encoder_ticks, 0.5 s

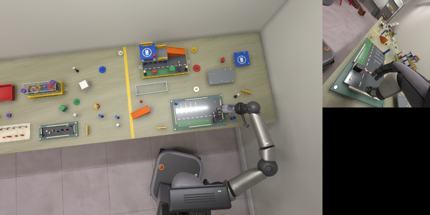R joints 120 45 65 79 -35 -75 -66, 512 -124 78, -3 1 -100, -2 100 1, 26, tips 12 20 104, 20 59 106, 5 58 105, -8 34 55. Torso joints 550. Base. Camera 265 185 1319, 16 4 -99, 22 -98 0
3408,2565,2787,2945,1652,1190,1301,26,12,20,104,20,59,106,5,58,105,-8,34,55,550,0,0,2048

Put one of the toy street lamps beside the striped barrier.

3439,2497,2704,2750,1613,1303,1534,29,12,19,104,20,61,106,5,60,105,-8,34,55,550,0,0,2048
